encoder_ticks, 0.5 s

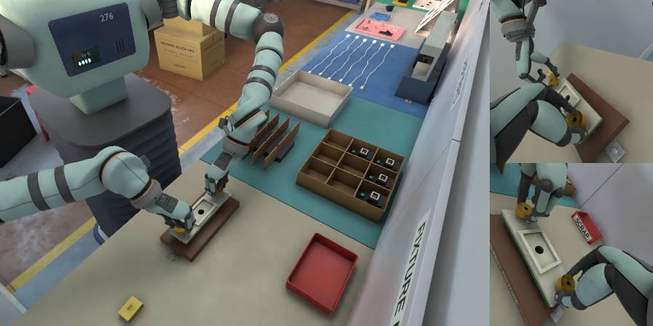R joints 48 49 -57 112 58 -74 65, 475 -112 70, -1 0 -100, 89 46 -1, 14, tips 13 21 104, 12 59 106, 6 37 62. L joints 75 43 -85 92 110 -45 -21, 458 27 69, 0 1 -100, -5 100 1, 14, tips 12 -21 104, 13 -58 106, 6 -36 62. Torso joints 275. Base. Camera 817 -309 657, -45 55 -71, 75 66 3
2599,2601,1401,3318,2706,1209,2788,14,13,21,104,12,59,106,6,37,62,2903,2540,1086,3099,3302,1539,1807,14,12,-21,104,13,-58,106,6,-36,62,275,0,0,2048

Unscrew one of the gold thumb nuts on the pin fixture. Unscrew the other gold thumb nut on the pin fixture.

2599,2595,1399,3323,2693,1182,2827,0,14,35,101,15,43,102,6,37,59,2897,2536,1099,3090,3327,1518,1768,0,14,-34,101,15,-44,102,6,-36,59,275,0,0,2048
